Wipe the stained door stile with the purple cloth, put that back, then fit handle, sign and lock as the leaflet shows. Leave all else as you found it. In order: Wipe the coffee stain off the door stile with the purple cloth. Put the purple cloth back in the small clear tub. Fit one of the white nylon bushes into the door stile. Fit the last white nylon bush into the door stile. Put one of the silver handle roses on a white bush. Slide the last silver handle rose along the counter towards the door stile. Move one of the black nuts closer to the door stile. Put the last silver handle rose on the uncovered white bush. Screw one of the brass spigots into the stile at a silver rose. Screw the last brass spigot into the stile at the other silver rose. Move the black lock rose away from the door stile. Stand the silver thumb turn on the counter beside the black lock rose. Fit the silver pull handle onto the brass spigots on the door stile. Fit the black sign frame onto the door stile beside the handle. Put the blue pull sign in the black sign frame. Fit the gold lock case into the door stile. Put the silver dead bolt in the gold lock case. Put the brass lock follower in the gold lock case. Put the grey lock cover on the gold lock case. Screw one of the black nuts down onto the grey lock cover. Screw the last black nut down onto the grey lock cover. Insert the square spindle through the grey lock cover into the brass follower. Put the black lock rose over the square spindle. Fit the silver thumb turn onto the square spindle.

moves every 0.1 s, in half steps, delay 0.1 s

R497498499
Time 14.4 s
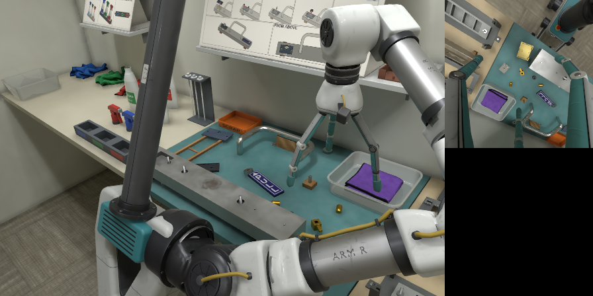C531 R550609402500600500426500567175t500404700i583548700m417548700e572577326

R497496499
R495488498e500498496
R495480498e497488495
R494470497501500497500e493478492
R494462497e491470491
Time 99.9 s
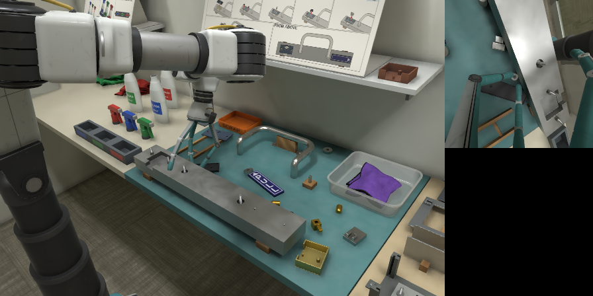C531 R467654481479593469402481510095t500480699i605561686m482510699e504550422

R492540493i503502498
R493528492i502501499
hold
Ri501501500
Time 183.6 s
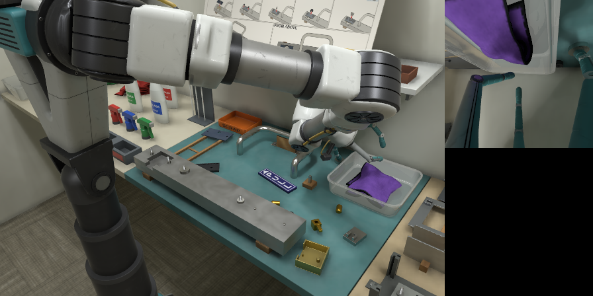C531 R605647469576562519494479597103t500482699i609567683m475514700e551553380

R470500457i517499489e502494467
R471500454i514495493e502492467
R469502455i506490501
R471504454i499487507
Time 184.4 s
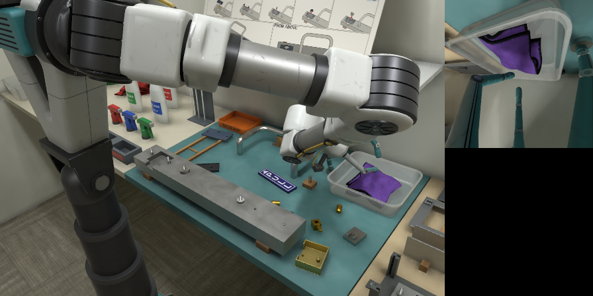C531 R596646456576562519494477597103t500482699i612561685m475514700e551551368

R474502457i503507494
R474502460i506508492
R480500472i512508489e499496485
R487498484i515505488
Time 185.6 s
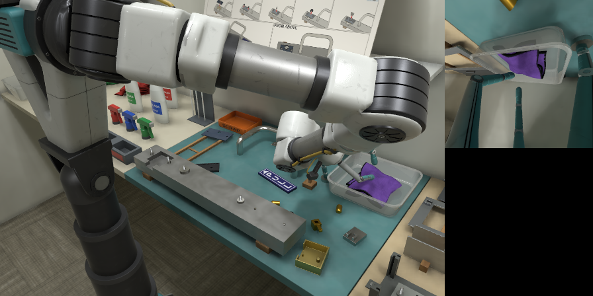C531 R591646448575563520494477597104t500482699i614560684m475514700e551550360

Ri501509494
Ri503512492
Ri507512490
Ri511508490
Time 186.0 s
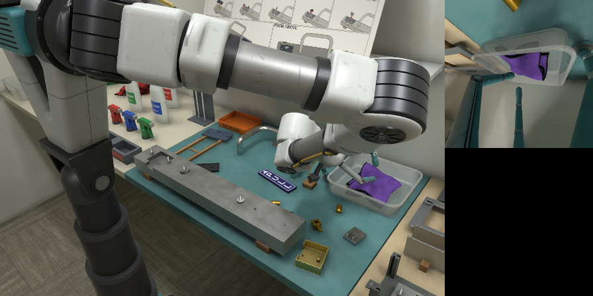C531 R592647447576562519493479597106t500482699i612570680m475514700e551550361

Ri509499496
Ri504489503
R497498495i501484507
R499500485i498482509
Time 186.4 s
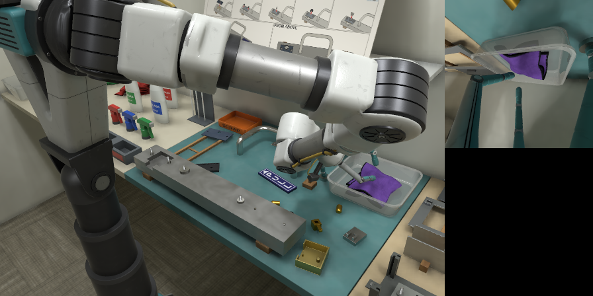C531 R592647448576562519494478597111t500482699i620572676m475514700e551551361

R501502477i494479511
R504502473i493482509
R504504473i499492502
R504504473i503502496
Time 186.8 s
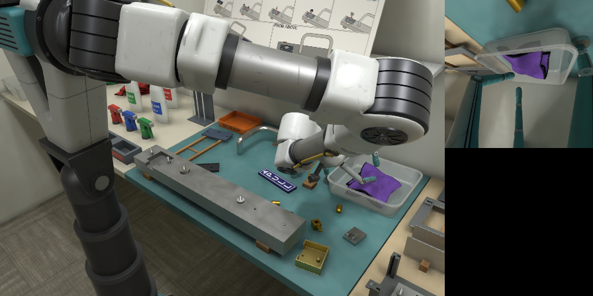C531 R592646445576562520494477597103t500482699i613558685m475514700e550550358

R503502476i505510492
R501500477i505513491
R500498484i506512491
R498498492i507509492
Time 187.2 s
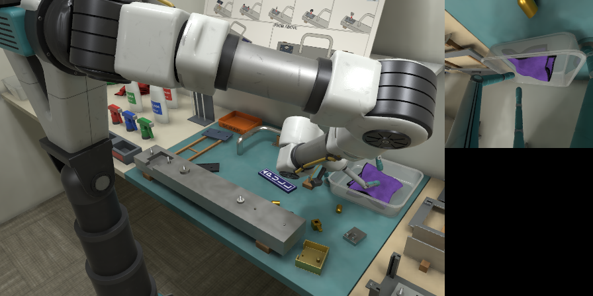C531 R593647441576562519494479597109t500482699i617571677m475514700e550549356

Ri503500499
Ri498492506
Ri494484511
Ri492478513
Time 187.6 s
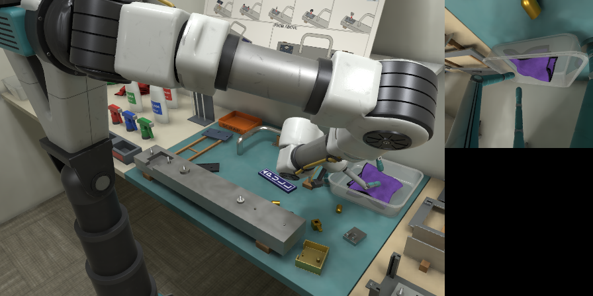C531 R592646441576562519493479597110t500482699i619571677m475514700e550549355

Ri489476514
Ri491480510
Ri495489505
Ri504503496
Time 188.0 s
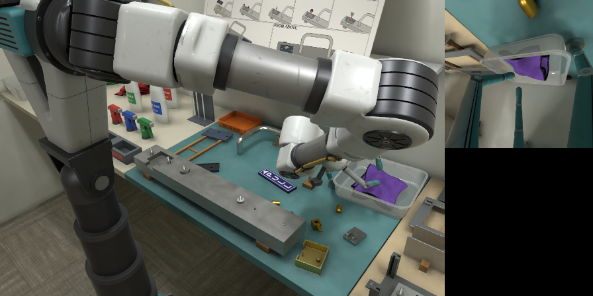C531 R592646441576562520493477597098t500482699i607553689m475514700e550549354

Ri511515488
Ri513522484
R493500495i511521484
R486498487i508513489
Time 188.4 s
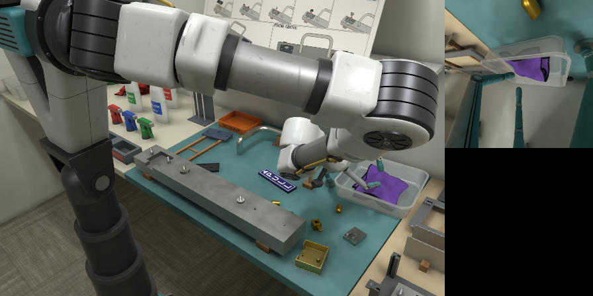C531 R593647441576562519493479597110t500482699i617573676m475514700e550549355

R480496479i504501498
R475496475i499491506
R474496473i494484511
R474498473i492479513
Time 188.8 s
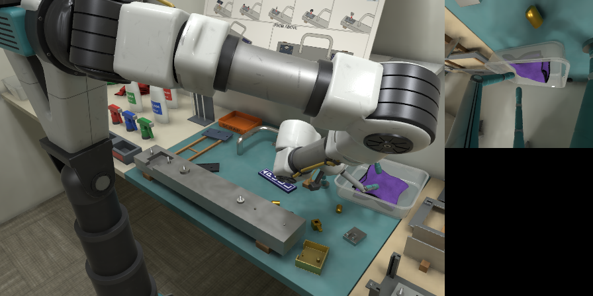C531 R590646438577562518493479598112t500482699i620575674m475514700e549549353

R473498471i493479511
R475500470i495480508e497494481
R475502466i500488502
R474502464i508501494
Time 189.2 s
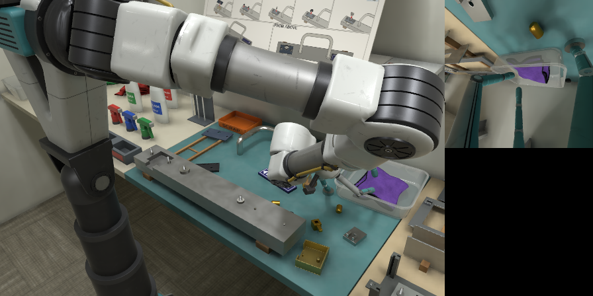C531 R586646433576562519494478597099t500482699i608555688m475514700e549549349

R470504462i516515485
R470502462i514519485e486510466
R468502463i509518487
R469498464i506513491
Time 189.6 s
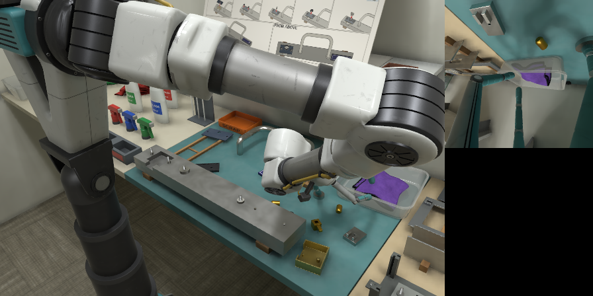C531 R581647427576562519494478597111t500482699i620571675m475514700e547548345

R469498464i501504499
R471496468i496493507
R478498476i494486510
R488496486i499483507
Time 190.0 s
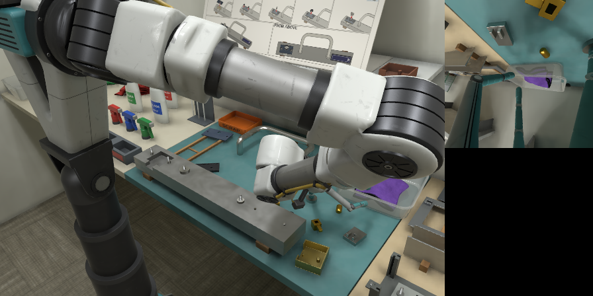C531 R577647422577562518493479598112t500482699i620576675m475514700e546549340

R494490494i501484505
R498482496i501484504
R499476498i500489503
R497474499i498500500
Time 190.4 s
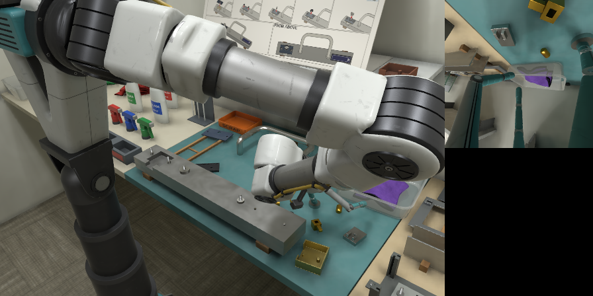C531 R576644420576562518494479598105t500482699i618555682m475514700e545548338

R498478501i497511498
Ri498511497
R498494501i500507498
hold
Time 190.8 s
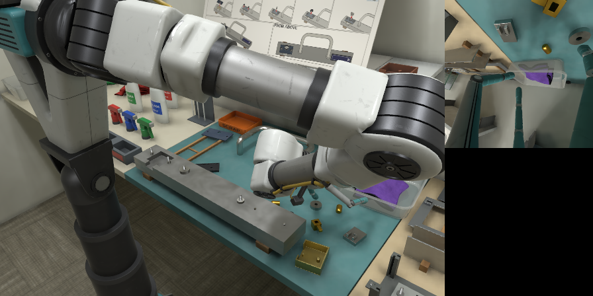C531 R576642420577562518493479598106t500482699i615565680m475514700e545547337

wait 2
Ri497498503
Ri482490513
Ri480489514
Ri479488513
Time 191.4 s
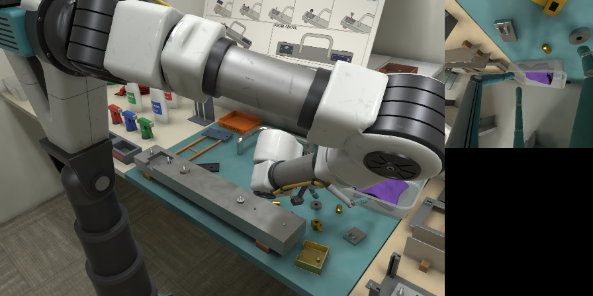C531 R576642420577562518493479598103t500482699i610564684m475514700e545547337

Ri479488511
Ri478487509
Ri478487508
Ri478487506
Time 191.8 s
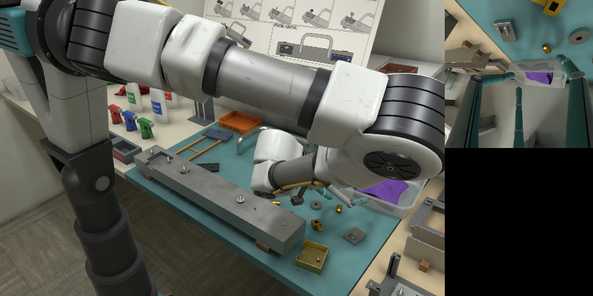C531 R576642421577562518493479598080t500482699i581547701m475514700e545547337

Ri478487505
Ri477487503
Ri479488501
Ri484491500
